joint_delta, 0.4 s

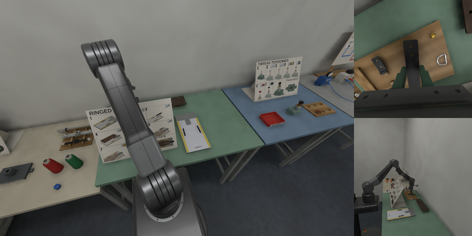R joints -17 57 70 0 52 35, 645 116 49, 0 0 -100, -31 -95 0, 31. Torso joints 529. Base. Head -14 47. Camera -90 -18 721, 66 -17 -73, -24 -97 0

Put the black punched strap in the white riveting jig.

R547457548499496697469 B500500500 E500500
